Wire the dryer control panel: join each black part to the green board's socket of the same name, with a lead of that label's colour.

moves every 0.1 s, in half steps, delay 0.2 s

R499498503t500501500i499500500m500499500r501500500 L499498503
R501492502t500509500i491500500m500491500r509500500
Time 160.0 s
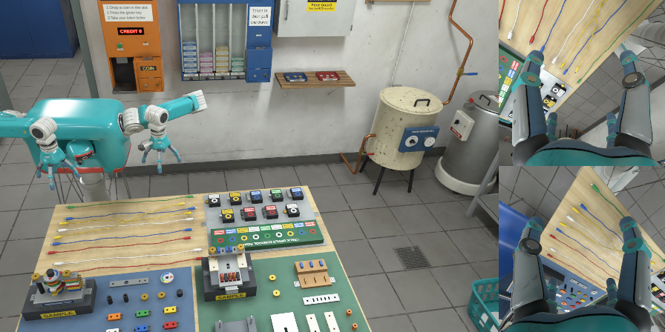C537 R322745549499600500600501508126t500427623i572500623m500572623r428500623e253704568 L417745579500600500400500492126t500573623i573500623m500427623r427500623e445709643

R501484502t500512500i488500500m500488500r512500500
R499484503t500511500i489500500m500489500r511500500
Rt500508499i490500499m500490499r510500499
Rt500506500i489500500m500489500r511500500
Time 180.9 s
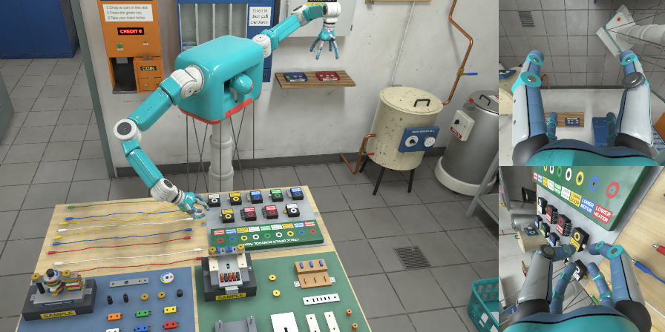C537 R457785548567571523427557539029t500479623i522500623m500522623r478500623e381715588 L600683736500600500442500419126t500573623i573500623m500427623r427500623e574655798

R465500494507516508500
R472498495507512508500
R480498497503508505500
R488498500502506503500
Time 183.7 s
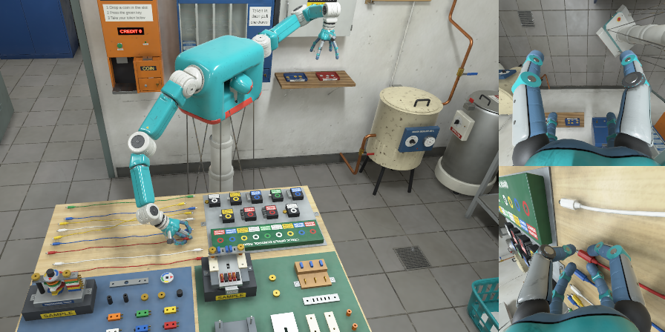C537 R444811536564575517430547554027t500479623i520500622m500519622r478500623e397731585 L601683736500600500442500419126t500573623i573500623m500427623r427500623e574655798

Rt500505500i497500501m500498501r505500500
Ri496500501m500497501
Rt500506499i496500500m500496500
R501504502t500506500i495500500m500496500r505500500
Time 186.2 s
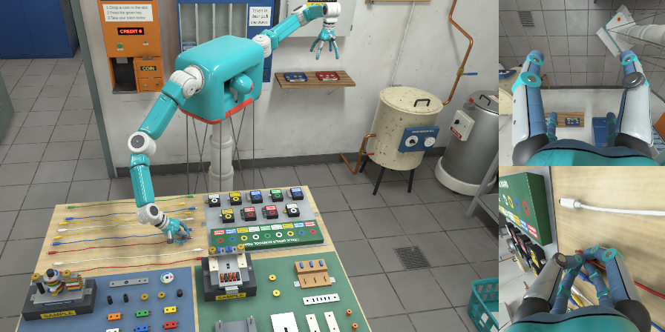C537 R444808536563575517430547554001t500498620i512500621m500513621r495500622e393728586 L601683736500600500442500419126t500573623i573500623m500427623r427500623e574655798

R536386503474476507500t500520484i470500476m500470476r532500470
R553396505465466511500
R567412506461462513500e496422468
R577430507461462513500
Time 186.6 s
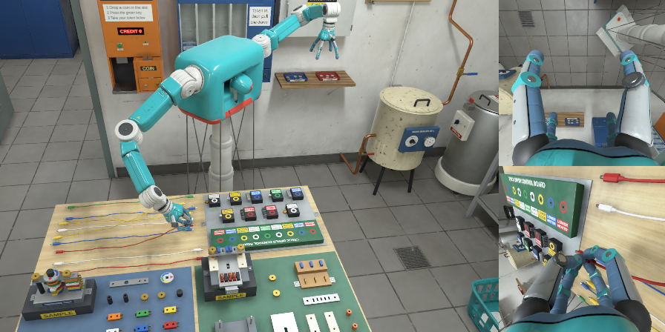C537 R450786536557581514421550536001t500498620i512500621m500513621r494500623e383710583 L600682736500600500442500419126t500573623i573500623m500427623r427500623e574655798

R581448510460462511500
R585460512458462512500
R585472517458462512500
R584482519458462512500
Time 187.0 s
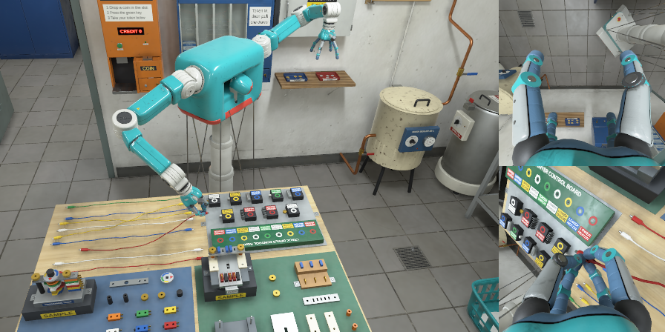C537 R467772537546588503412547496001t500498620i512500621m500513621r494500623e389699575 L601683736500600500442500419126t500573623i573500623m500427623r427500623e574655798

R583490525459462513500
R580494529459464513500
R578496532459464513500
R576498538458462512500
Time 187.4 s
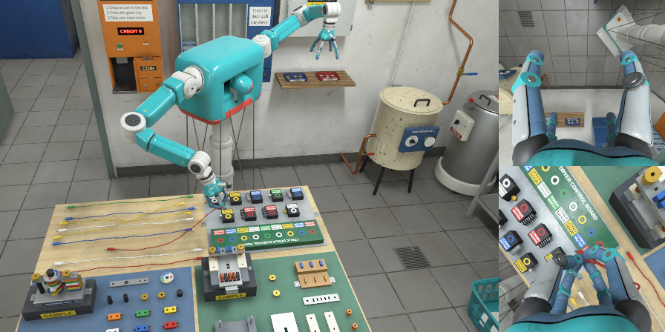C537 R486769541539591487414530458001t500498620i512500621m500513621r494500623e400704569 L601683736500600500442500419126t500573623i573500623m500427623r427500623e574655798

R574502541458462512500
R573504544459462513500
R573506549459462513500
R573510553458462512500
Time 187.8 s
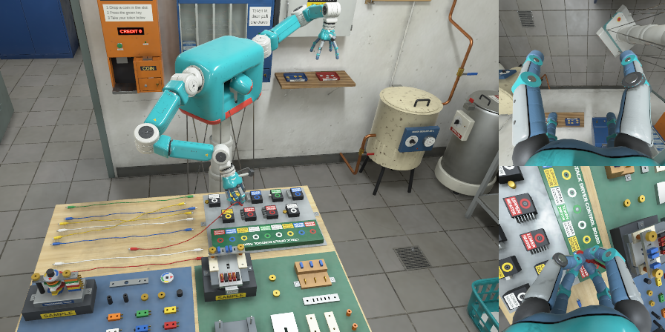C537 R503770549537588469429505429001t500498620i512500621m500513621r494500623e414714567 L601683736500600500442500419126t500573623i573500623m500427623r427500623e574655798

R573518558458462512500
R571526561458464512500e581544514
R569540562458464512500
R567558563461464513500
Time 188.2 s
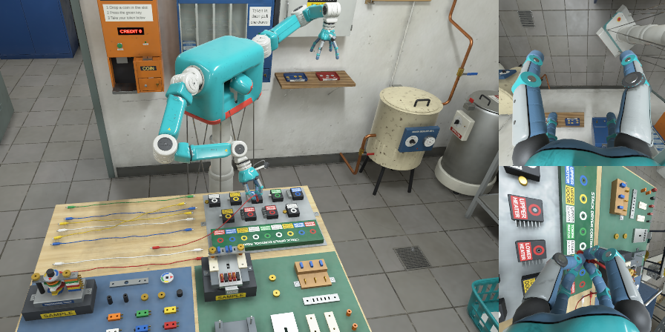C537 R520773561540580454454474415001t500498620i512500621m500513621r494500623e431725568 L601683736500600500442500419126t500573623i573500623m500427623r427500623e574655798

R555578554473474508500
R539586540486486503500e546546541
R518576524494494501500t500522482i469500474m500468474r534500467e529532532
R508554510t500524479i465500469m500465469r536500462
